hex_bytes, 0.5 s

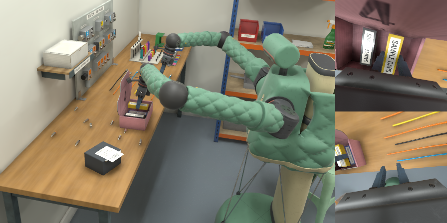R 12 829 2061, -29 95 -13, 12 17 98, 30. L -101 916 1807, -20 98 3, 15 0 99, 35. Base. Camera 990, 3 46 89, 100 -6 0

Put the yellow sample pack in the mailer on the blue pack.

803800803800800800B997D97FA9548037F9800859800800800
